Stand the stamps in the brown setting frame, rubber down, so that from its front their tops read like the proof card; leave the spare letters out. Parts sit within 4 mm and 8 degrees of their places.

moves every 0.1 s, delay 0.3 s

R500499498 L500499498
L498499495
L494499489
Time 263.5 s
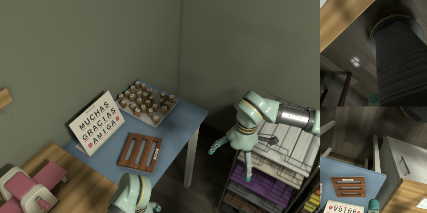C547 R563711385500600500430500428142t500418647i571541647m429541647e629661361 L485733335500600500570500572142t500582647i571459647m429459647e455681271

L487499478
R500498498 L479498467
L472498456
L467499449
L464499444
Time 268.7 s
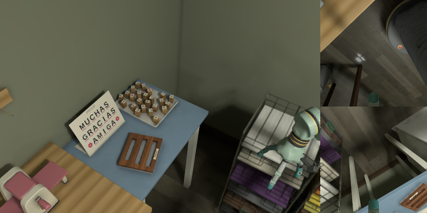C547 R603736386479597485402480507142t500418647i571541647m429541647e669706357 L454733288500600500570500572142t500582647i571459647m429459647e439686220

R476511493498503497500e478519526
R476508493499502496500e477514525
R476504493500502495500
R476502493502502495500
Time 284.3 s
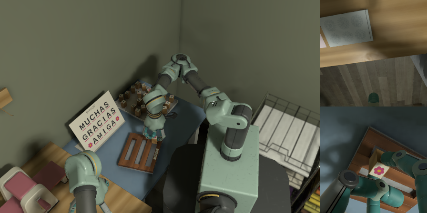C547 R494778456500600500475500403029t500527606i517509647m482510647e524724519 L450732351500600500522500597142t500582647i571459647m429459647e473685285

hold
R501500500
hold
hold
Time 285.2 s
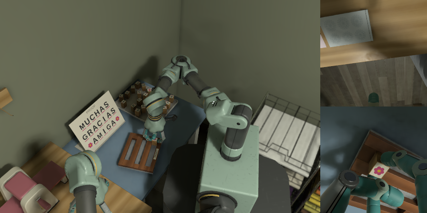C547 R494781456500600500475500403029t500527606i517509647m482510647e525727520 L450732351500600500522500597142t500582647i571459647m429459647e473685285

Ri506504500m494504500
Ri500501500m500501500
Ri497499500m503498500
Rm504498500
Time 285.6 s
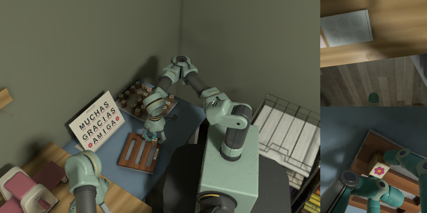C547 R494781456500600500475500403037t500527606i523512647m477513647e525727520 L450732351500600500522500597142t500582647i571459647m429459647e473685285

hold
hold
R501493499
R501487500
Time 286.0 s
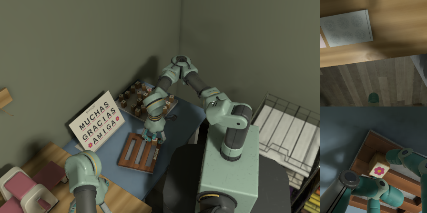C547 R494781456500600500475500403037t500527606i523513647m477513647e525727520 L450732351500600500522500597142t500582647i571459647m429459647e473685285

R501480506500502500500
R502477514500503500500
R502481528500506500500
R503488541500509500500i499500500
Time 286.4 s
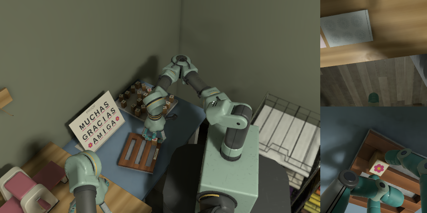C547 R494779457500600500475500403036t500527606i522513647m478513647e525726520 L450732351500600500522500597142t500582647i571459647m429459647e473685285

R503497553500511500500
R503503560500512500500
R502506560500512500500
R502507555501511500500
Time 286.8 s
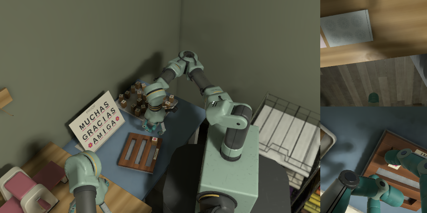C547 R495774466500600500468500405036t500527606i522513647m478513647e532722523 L450732351500600500522500597142t500582647i571459647m429459647e473685285

R502506543501509500500
R502504531501507500500
R502502518
hold
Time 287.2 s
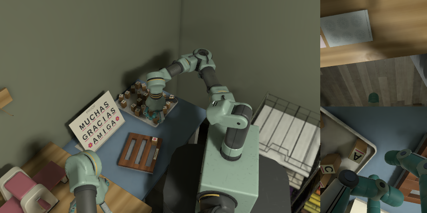C547 R495776485500600499455500410035t500527606i521513646m478513647e549723528 L451732351500600500522500597142t500582647i571459647m429459647e473685285

hold
hold
hold
hold
